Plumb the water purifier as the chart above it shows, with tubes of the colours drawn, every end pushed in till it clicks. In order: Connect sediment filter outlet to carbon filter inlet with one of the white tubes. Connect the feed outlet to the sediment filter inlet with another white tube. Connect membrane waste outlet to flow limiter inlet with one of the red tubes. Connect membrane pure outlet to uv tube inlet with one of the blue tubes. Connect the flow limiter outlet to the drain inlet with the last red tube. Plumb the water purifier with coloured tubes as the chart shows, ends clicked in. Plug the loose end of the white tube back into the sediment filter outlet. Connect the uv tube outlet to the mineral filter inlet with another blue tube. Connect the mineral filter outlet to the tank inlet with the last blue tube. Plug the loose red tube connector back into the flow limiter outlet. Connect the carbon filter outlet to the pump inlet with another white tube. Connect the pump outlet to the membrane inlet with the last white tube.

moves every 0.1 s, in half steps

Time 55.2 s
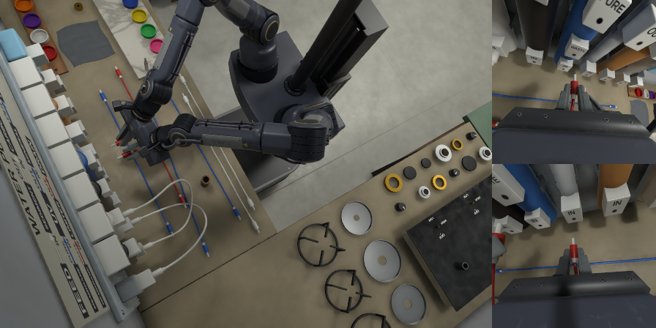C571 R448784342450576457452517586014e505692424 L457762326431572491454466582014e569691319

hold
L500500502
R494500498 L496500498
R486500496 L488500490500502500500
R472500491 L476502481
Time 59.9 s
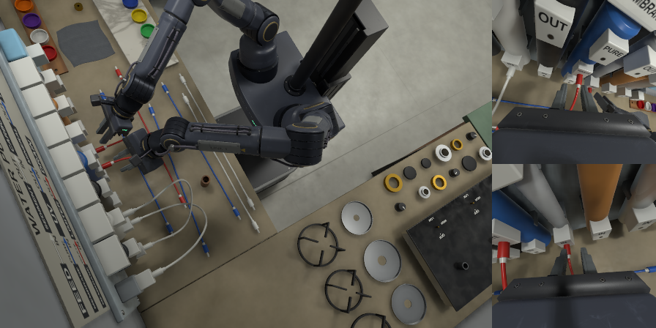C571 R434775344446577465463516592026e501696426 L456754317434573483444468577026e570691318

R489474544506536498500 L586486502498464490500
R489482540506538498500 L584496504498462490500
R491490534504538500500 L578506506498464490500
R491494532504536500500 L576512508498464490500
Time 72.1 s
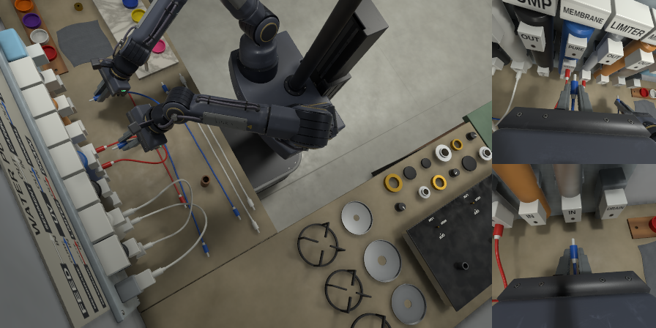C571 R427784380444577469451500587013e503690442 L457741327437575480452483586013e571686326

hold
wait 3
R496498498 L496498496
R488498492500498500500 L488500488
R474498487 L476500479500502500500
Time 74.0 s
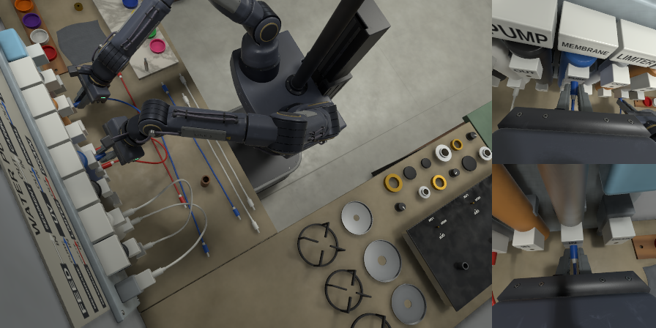C571 R413784373444577469451500587013e492702439 L444742317438576481452483586013e557696324

hold
L472496483496498510500
hold
hold
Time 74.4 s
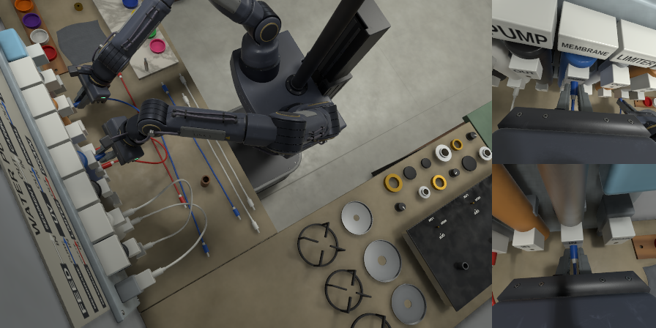C571 R413784373444577469451500587013e492702439 L444742317438576481452483586013e556696324

R480496488496498506500 L480498486496500508500
R490496494498498504500 L488498492498500506500
R498498498498498502500e502494510 L498498498
R506498502500498500500 L506500502500500504500
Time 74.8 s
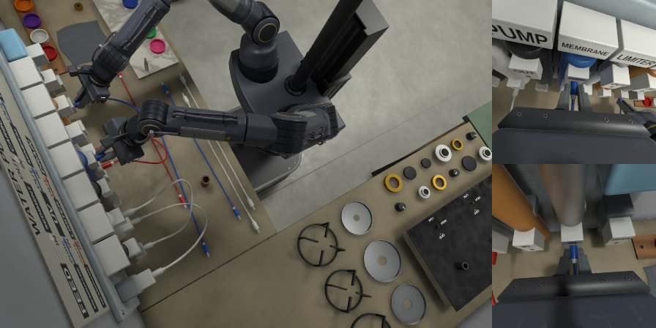C571 R413784373444577469451500587013e492701440 L444742317438576481452483586013e558695324

R506498502 L506500502500500502500
R506498502
hold
hold
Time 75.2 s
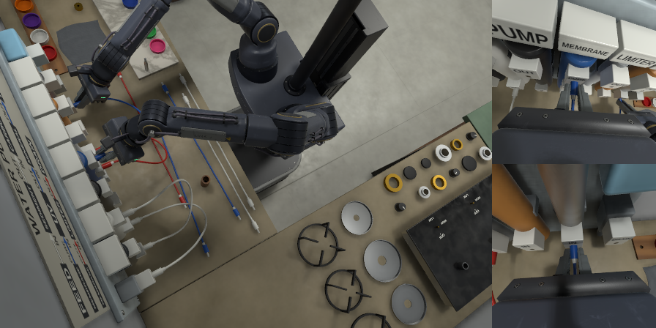C571 R413784373444577468451500587013e493700441 L444742317437576481453482586013e559694324

R506498502500500500512 L506498502500500500512
hold
hold
hold
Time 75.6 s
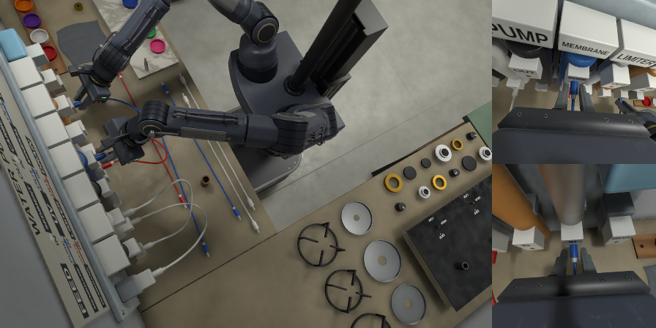C571 R413784373444577468451500587025e493700441 L444742318438576481453482586025e559694324

L506498502
hold
hold
hold
hold
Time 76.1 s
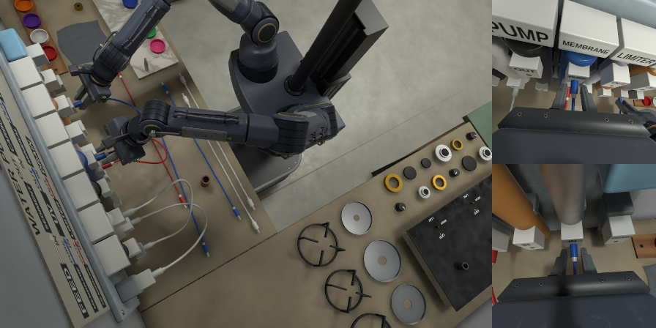C571 R413784373444577468451500587025e493700441 L444742318438576481453483586025e559694324

R508484506 L512484502500498500500
R514466514500504500500 L524470503500496500500
R525446527500514500500 L546454507498488500500
R533436541500522500500 L564450511498478498500
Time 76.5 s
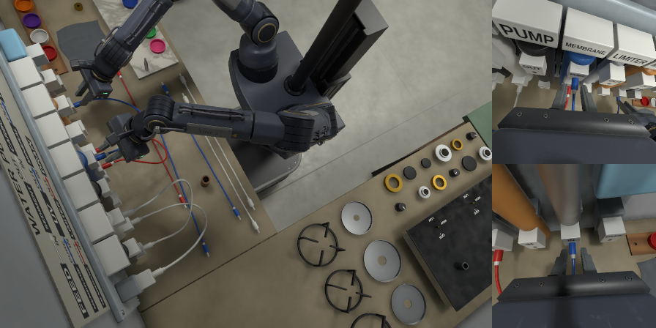C571 R415779376443577471454500589025e497695443 L448737318438576479449483585025e563690325

R537434553500530500500 L582456514498468496500e549460523
R535446559500538500500 L590474516500464494500e549464525
R529464553502540500500 L592500516500462494500e545468527
R527476549502542500500 L590518516498460494500e539472527
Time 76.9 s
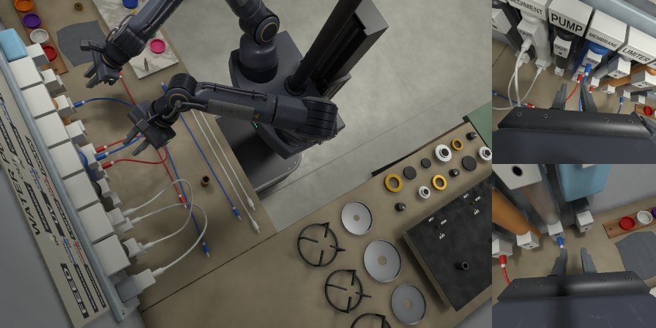C571 R422768387438577485477500597025e508686444 L466732321448577464430485570025e574682330

R523488545500540500500 L586536518498460494500
R521496542500540500500 L584548518498460496500
R519502540500542500500 L584564516500460496500
R519506536502540500500 L580572512500460494500
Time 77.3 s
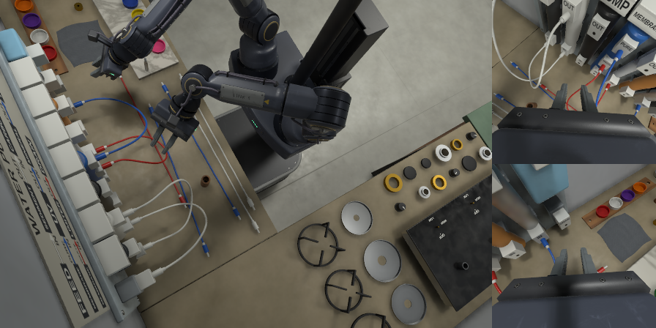C571 R426767396436577503506500600025e513683442 L483741325462578450413488548025e579678335

R519512534502540500500 L572580506500458494500
R519516532500540502500 L564582501498460494500
R517520530500542502500 L556584491498460494500
R517522528500540500500 L546582483498460496500
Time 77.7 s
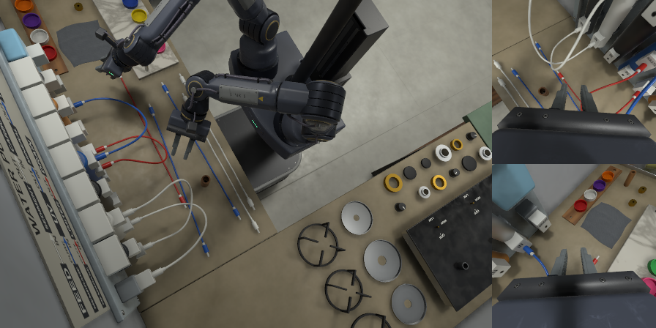C571 R430770402439576522534500594025e513683436 L496758325481578441403492522025e575679338

R517526528500540500500e483516474 L535580473500460496500
R517530528500540500500 L525574467500460496500
R515532526500540500500 L517566462500460494500
R513532524500540500500 L509556460498460494500
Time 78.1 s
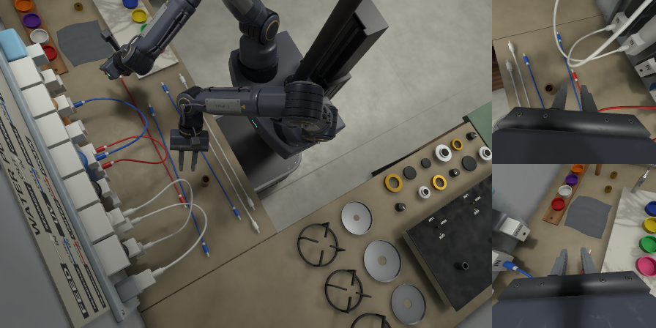C571 R432776408448577538559500581025e510687431 L501774318501578438400496493025e564684339

R515534524500540500500 L501552454498460496500
R517538524500540500500 L497550450498460496500e440550483
R515542526500538500500 L493546446500464496500
R515542526500536500500 L491544444500466496500
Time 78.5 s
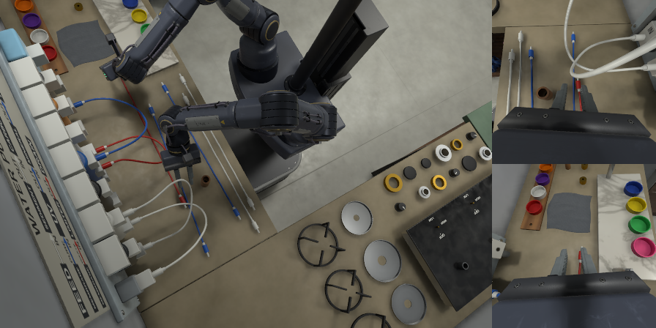C571 R435784413461577551579500561025e506692424 L501784308521577440406499466025e552694336

R512534522500528500500 L489532454498474498500
R508522514500518500500 L491520470498482498500
R506510508 L498508486
R504502504500502500500
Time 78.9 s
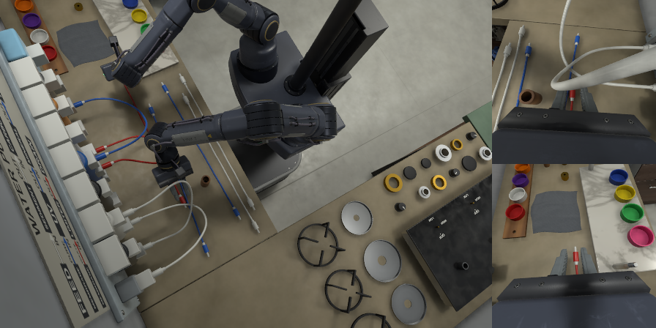C571 R437790416469577556587500549025e503695422 L499790301531576443412500453025e546701334

hold
R502498500
hold
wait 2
R502508500 L502510500
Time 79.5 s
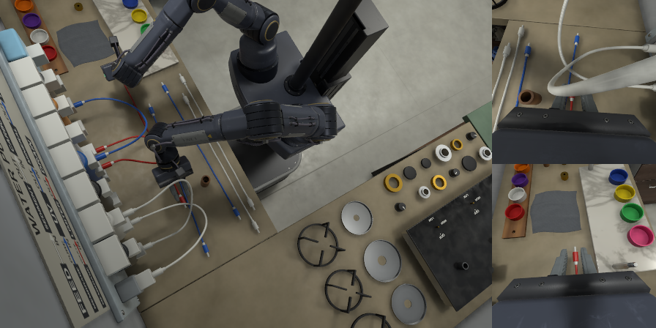C571 R437790416469577556587500549025e503695422 L499790301530576443412500453025e546701334

R502522502500502500500 L502522500
R502540502 L500540500500498500500
R502550502 L500548500
R502552500 L498552498
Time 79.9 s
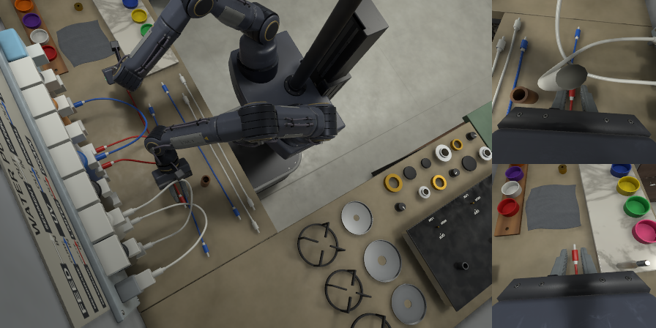C571 R437797416469577556588500548025e500699419 L498797301531576443412500452025e543704334

R502544500500502500500 L498544496
R502530500 L494530496
R502518500 L492518496
R502510500 L490510494
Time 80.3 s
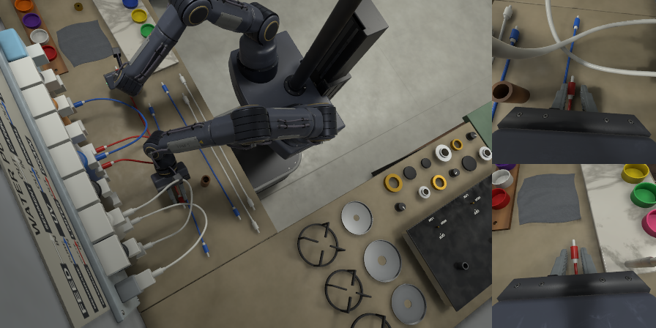C571 R437804416470577557588500547025e498703416 L497804300531576443412500452025e540709334

R502508500 L494508496
R502506502 L496506498
R502504502 L500504500
L502502500
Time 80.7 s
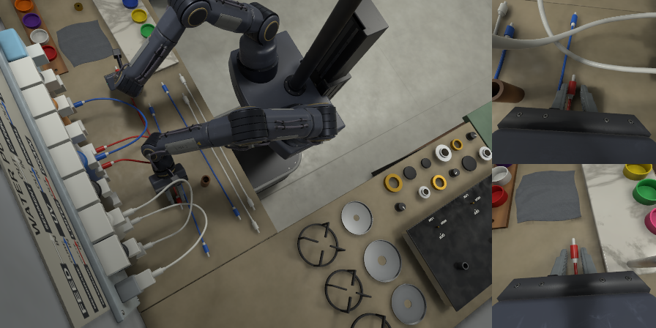C571 R437806416470577557588500547025e498704416 L495806300531576443412500452025e538711334

hold
hold
R502498500500500500474 L502500500500500500475
hold
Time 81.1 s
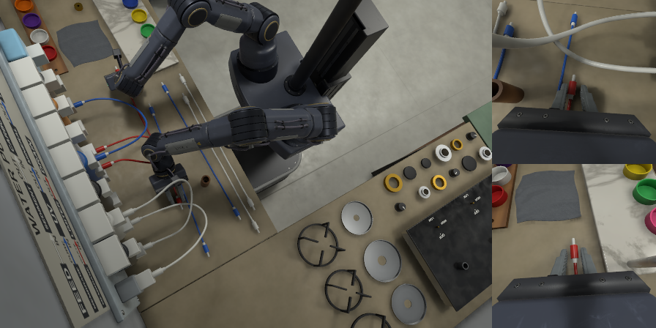C571 R437806416470577557588500547025e498704416 L496806299531576443412500452023e538711334

hold
L502498502
hold
hold
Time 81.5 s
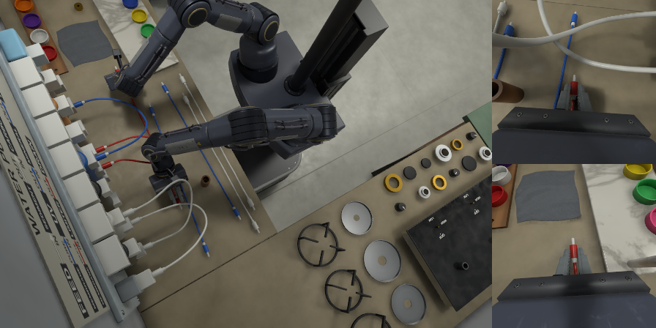C571 R437806416470577557588500547013e498704416 L496806299531576443412500452013e538711334

hold
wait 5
R502484502500498502500 L504486504500502502500
R502468506500494500500 L508472512500506502500
R502442510502486500500e517464532 L517452526500514502500e530456503
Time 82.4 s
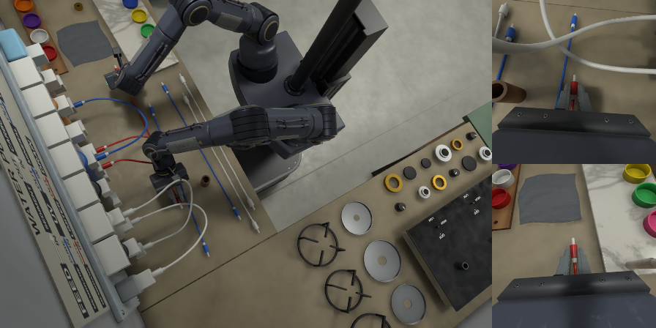C571 R436804416469576556588500548012e499702417 L496805300530577443412500453013e540708334

R500426516504480500500 L523440541502522502500
R498416518504472500500 L529432551502528504500
R496414516504466498500 L531430561502534504500
R496424514504464498500 L531434559500536504500
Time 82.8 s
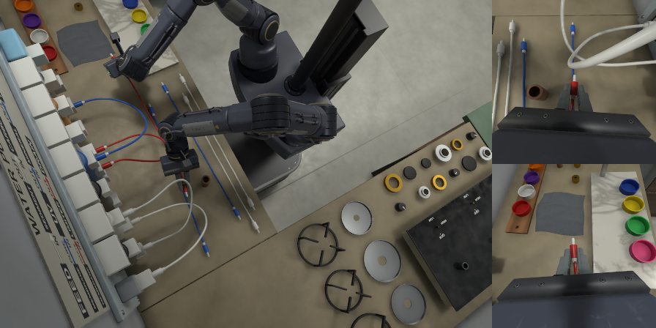C571 R436788420459576551577498564012e506691427 L501791310516578439404498471013e551694337

R494430508504464500500 L529434559500538504500
R494440502504464500500 L525432559502536504500
R492444496504464500500 L519428558502536504500
R490452492506462498500 L509420558502536504500
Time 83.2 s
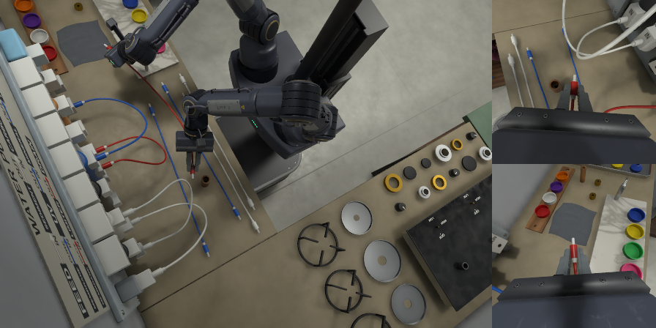C571 R434775420448574541558495581012e513683436 L506777322497578438400495498013e566683340

R486456486506462498500 L501416558502536504500
R486466482504462500500 L489414554502534504500
R484474478504462500500 L477418549500534504500
R483484476504464500500 L463422541500534504500
